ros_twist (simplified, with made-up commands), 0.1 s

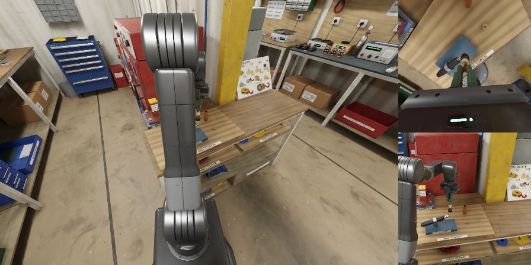R 567 -121 1092, 0 0 -100, -32 -95 0, 9. Camera -87 -15 1524, 72 -12 -69, -17 -99 0

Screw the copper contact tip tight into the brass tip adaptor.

twist: {linear: {x: 0.000, y: -0.001, z: -0.017}, angular: {x: 0.00, y: 0.00, z: 0.00}}
gripper: {position: 0.000}
